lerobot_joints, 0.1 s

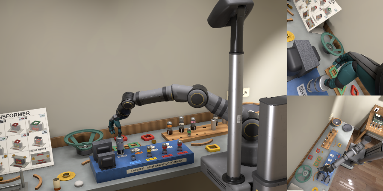R joints -61 52 -1 48 -26 52 51, 415 521 155, -1 1 -100, 93 37 0, 45, tips 13 9 104, 18 67 105, 3 67 105. Torso joints 531. Base. Camera -1118 843 793, 92 -29 -28, -31 -95 -5
{"j1.pos": -61.2, "j2.pos": 52.1, "j3.pos": -1.5, "j4.pos": 48.5, "j5.pos": -26.4, "j6.pos": 52.1, "j7.pos": 50.5, "grip.pos": 56, "thumb_x.pos": 12.6, "thumb_y.pos": 9.4, "thumb_z.pos": 104.2, "index_x.pos": 18.1, "index_y.pos": 67.2, "index_z.pos": 105.3, "middle_x.pos": 2.9, "middle_y.pos": 67.3, "middle_z.pos": 105.4, "t1.pos": 530.7, "forward.pos": 0.0, "left.pos": 0.0, "turn_left.pos": 0.0}

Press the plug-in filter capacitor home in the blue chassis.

{"j1.pos": -61.8, "j2.pos": 53.4, "j3.pos": -2.3, "j4.pos": 50.5, "j5.pos": -27.2, "j6.pos": 49.6, "j7.pos": 52.3, "grip.pos": 54, "thumb_x.pos": 12.5, "thumb_y.pos": 11.3, "thumb_z.pos": 104.4, "index_x.pos": 18.0, "index_y.pos": 67.4, "index_z.pos": 105.4, "middle_x.pos": 3.0, "middle_y.pos": 66.6, "middle_z.pos": 105.3, "t1.pos": 529.4, "forward.pos": -0.1, "left.pos": 0.0, "turn_left.pos": 0.0}
